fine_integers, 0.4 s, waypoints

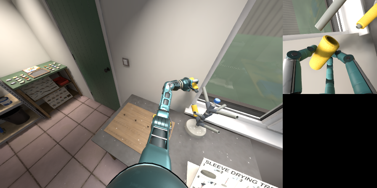R 750 -290 389, 58 -63 -51, 7 66 -75, 30, tips 0 -48 154, 10 6 154, -10 6 154. Base. Head 8 43. Camera 112 12 850, 72 10 -68, 14 -99 0
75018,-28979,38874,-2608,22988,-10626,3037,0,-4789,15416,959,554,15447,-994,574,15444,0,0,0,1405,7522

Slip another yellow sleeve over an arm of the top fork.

77903,-34214,42868,-1525,21076,-8259,1660,0,-2980,15126,-194,-62,14822,184,-55,14806,-6,0,-4,1419,7526
